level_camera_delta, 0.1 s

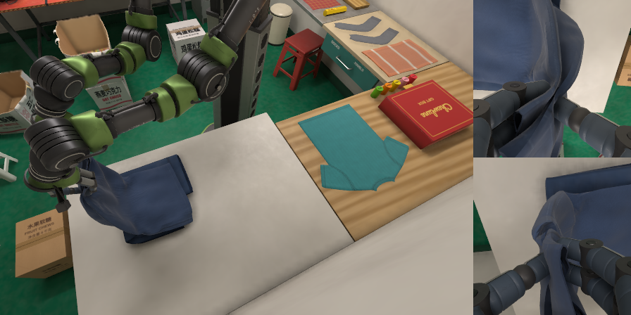R -440 589 350, 5 99 -12, 91 0 41, 1, tips 0 -6 142, 12 11 145, -12 12 146. L -381 571 218, -6 99 13, -91 0 -41, 0, tips 0 6 141, 12 -10 145, -12 -9 145. Base. Camera 865, 4 87 50, 100 -5 0

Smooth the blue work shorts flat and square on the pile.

R499501500500500500499t500522487i500480490m500479489 L499500499500500500500t500480488i500519491m500519490 B500500500
